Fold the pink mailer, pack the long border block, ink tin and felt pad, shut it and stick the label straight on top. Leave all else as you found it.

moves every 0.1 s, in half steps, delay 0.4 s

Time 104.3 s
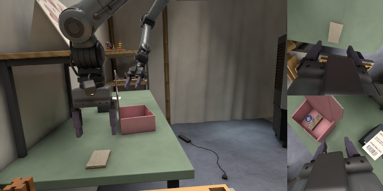C510 R481527488468577445413499549060e513418578 L465542362500600500600500505085e525434342

hold
hold
hold
L495538511500502500500
L492576523500504500500
L495586526
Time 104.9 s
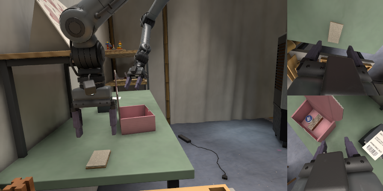C510 R481527488468577445413499549060e513417577 L465542362500600500600500505085e525433343

L496574514500502500500
L499554502
L498534499
L499516497
hold
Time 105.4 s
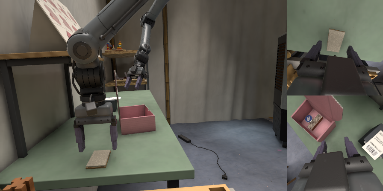C510 R481527489468577445413499549060e513417577 L464557366500600500600500503085e520438354

hold
hold
L502500501500500500466
hold
hold
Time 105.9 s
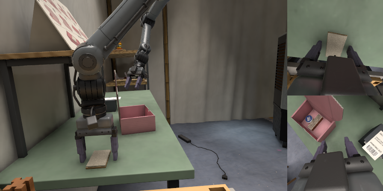C510 R481527488468577445413499549060e513417577 L463563366500600500600500503085e515440368

hold
hold
hold
hold
hold
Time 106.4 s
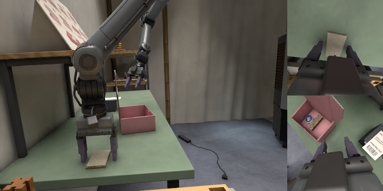C510 R481527488468577445413499549060e513417577 L464563366500600500600500503073e516440367

L499498502500500500495
L505484504500496500500
L513472510502488501500
L536472521503470503500
R500500500 L557480539506454505500
L576480555506442507500
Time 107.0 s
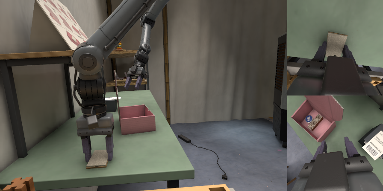C510 R481527488468577445413499549060e513417577 L464563366500600500600500503054e516440367

L587474564504432511500
L589466574503428512500
L583456587505428513500
L566448601506430511500
L548444610505434509500
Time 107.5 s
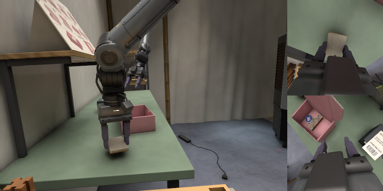C510 R481527488468577445413499549060e513417577 L478556376495600502591504541054e534443347

L526448620506438505500
L506458626508442502500e519548584
L489468629510446498500e502550605
L476476630510448493500e490544621
L466490627507452490500
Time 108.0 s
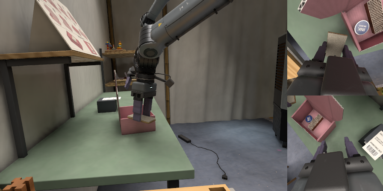C510 R481527488468577445413499549060e513417577 L497542401484599498546509588054e559449344

L457502626506458487500
L455510612504466486500
L462516588502474486500
L472514555502484490500
L487506523
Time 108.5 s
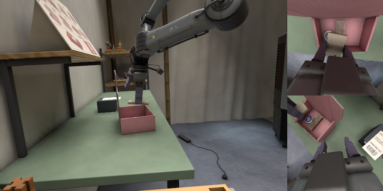C510 R481527488468577445413499549060e513417577 L490537440492600499494500600054e556462381

hold
hold
hold
L497528501
L496558500
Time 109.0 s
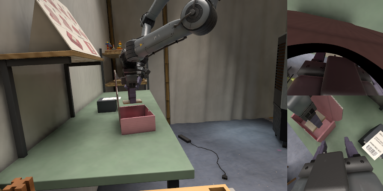C510 R481527488468577445413499549060e513417577 L484539453500600500481500598054e547460396

L494566499
L496564500500500500500
L499558497
L500548500
L498540499
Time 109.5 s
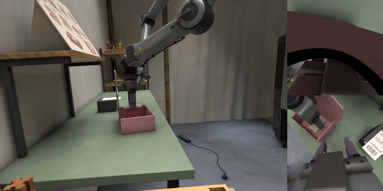C510 R481527488468577445413499549060e513417577 L484547453500600500481500598054e545459396

L500530500500500500510
L500516500499500502506
hold
hold
L501500498
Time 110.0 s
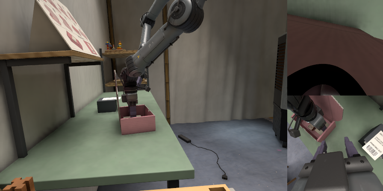C510 R481527488468577445413499549060e513417577 L483561453500600500481500598054e538456401

hold
L500500500
hold
hold
hold
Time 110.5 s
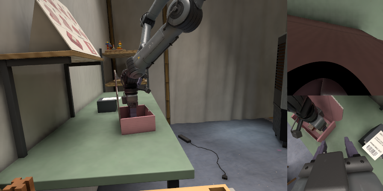C510 R481527488468577445413499549060e513417577 L483563452499600499481500598060e537456402

L500476500
L500448500e519512469
L502420501501500498500e529514465
L503404497
L518424475500504500500
L537454449499510502500
L549464428501518503500
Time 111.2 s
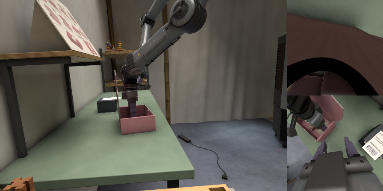C510 R481527488468577445413499549060e513417577 L483555453499600500481500598060e539457399

L550462415505524503500
L542462405513532506500
L531464400517542510500e580498442
L518464394520548518500
L506466392520552524500
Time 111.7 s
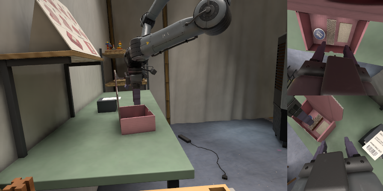C510 R481527488468577445413499549060e513417577 L491537441498600502491498600060e555462387

L505470390509554533500
L503472393500550538500
L505478412496544533500
L501484435493536525500
L499492464493520515500
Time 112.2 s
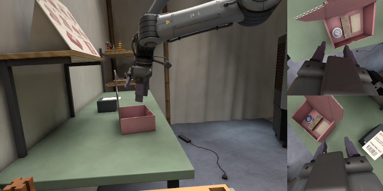C510 R481527488468577445413499549060e513417577 L496527413486597520534485593060e575460367

hold
hold
hold
hold
hold
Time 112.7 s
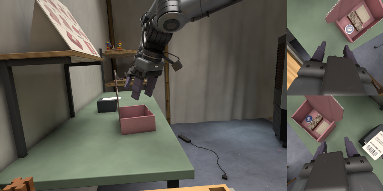C510 R481527488468577445413499549060e513417577 L497523395471593523563500577060e584446342

R466498487500474496500 L463500503501524498500
R434496472502448492500 L429500505503550495500
R418492462500444496500 L414494511502556496500
R445498457499450497465 L437496522501550498465
R478504448501468498500 L461502542501532498500
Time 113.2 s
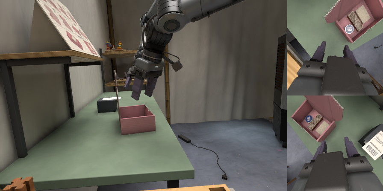C510 R481527488470578444412500547060e513417577 L497523396472593524565500576060e584446342

R486500439500486500500 L465502552500514500500
R494498455 L477500540
R498500479500500500460 L492500518500500500460
R501500494500500500460 L500500504500500500461
R501500498
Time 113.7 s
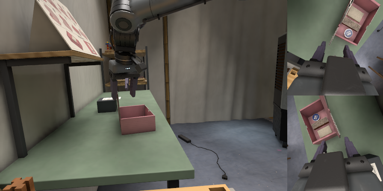C510 R466527476497578437400502508060e497416565 L479523402485593534590498544060e558450346

hold
hold
hold
hold
hold
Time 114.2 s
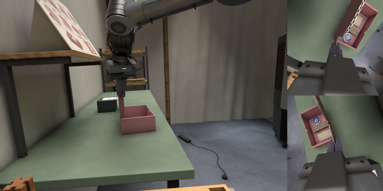C510 R466526471498578437400502507006e495418561 L477523407486593534590498543002e554451350

R509500500501520503500e513502515 L508500502499478502500
R518502499500542504500e531510528 L515502507498458504500
R528502497500556504500 L519502511499444502500
R526500492501564503500 L516502514500434500500
R522500486499570502500 L510500516500430500500
R522500481497574501500 L510502518500428500500
R521502479500574500500e530560468 L508502521502426501500
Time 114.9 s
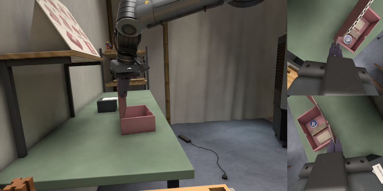C510 R469526471480578441405500532006e500420565 L480523408475593528576501565002e563453350

R515504478500574500500e523566449 L504500520502426501500
R511502476500572500500e521568435 L500500520502430501500
R511502476500568500500e516566422 L500500520502432501500
R508504477499560502500e507556413 L500500520502438501500
R510506483498550504500e497540411 L501502518500450504500
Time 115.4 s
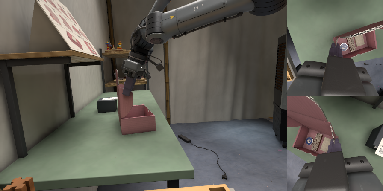C510 R474526467449577463441499581002e509431563 L482523412463593508524501597002e574456356

R515510491496530514500e486524421 L509504515500472515500
R521514498496510522500e488518431 L519508511497492525500e427474467
R523518502496500529500e512524441 L525514507496502529500e429478483
R522520504494496532500e545536455 L528516506492504532500e436488510
R522522504495496535500e588548477 L526520505491504533500e456504537
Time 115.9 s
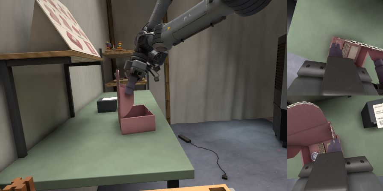C510 R476527462434575495494501600002e511447542 L483523416461591487468500595002e562456356

R523524508498492539500e614548487 L529524504490508537500e486520551
R524526511500488542500e613540484 L530526503487514538500e524530553
R517520510502490529500e578524483 L521518503488512525500e534524536
R509508504 L510508502495504511500
L499500502499500502500
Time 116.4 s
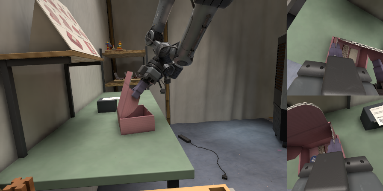C510 R482531463415551491492505600002e520455528 L489527417435574483470496595002e545452356

L497500501
hold
L499500502500500500514
hold
hold
